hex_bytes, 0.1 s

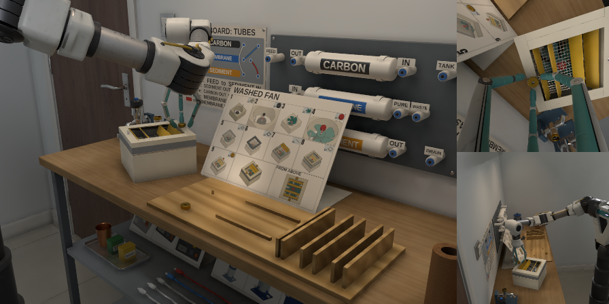R -154 372 1391, 0 100 0, -92 0 38, 39, tips 0 -26 200, 22 13 200, -22 13 199. Base. Camera 513, 0 32 95, 100 1 0

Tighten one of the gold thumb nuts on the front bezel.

8008008008037FE55AC77800800800800800800800800800800800800
